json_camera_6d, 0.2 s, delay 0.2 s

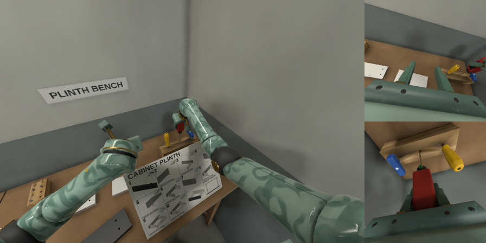R -21 13 751, -25 40 88, -88 29 -38, 42. L -221 86 471, -37 2 93, 88 -31 36, 50. Base. Head -14 37. Camera 694, 0 -80 -60
{"right": {"position": [-0.021, 0.013, 0.751], "rotation": [0.405, 0.871, -0.278, -0.879, 0.286, -0.382], "gripper": 0.042}, "left": {"position": [-0.221, 0.086, 0.471], "rotation": [-0.292, -0.952, -0.096, 0.880, -0.306, 0.363], "gripper": 0.050}, "base": [0.000, 0.000, 0.000], "head": [-0.249, 0.643]}

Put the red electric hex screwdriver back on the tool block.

{"right": {"position": [-0.021, 0.016, 0.753], "rotation": [0.404, 0.872, -0.276, -0.879, 0.286, -0.382], "gripper": 0.032}, "left": {"position": [-0.221, 0.087, 0.471], "rotation": [-0.292, -0.952, -0.096, 0.880, -0.306, 0.363], "gripper": 0.050}, "base": [0.000, 0.000, 0.000], "head": [-0.249, 0.643]}
